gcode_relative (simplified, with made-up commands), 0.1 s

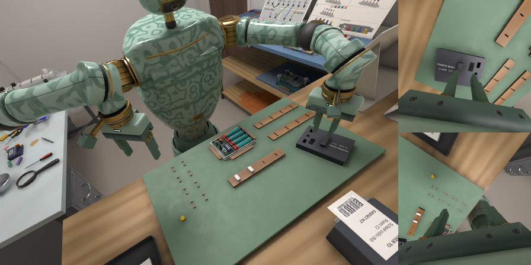R 427 -277 181, -1 0 -100, -71 -70 1, 78. L 605 205 86, -1 -1 -100, -95 -30 1, 29. Base. Camera 822 -239 533, -69 23 -68, 48 86 -20

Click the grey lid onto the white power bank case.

T2 G91 G1 X1.2 Y1.8 Z-4.8
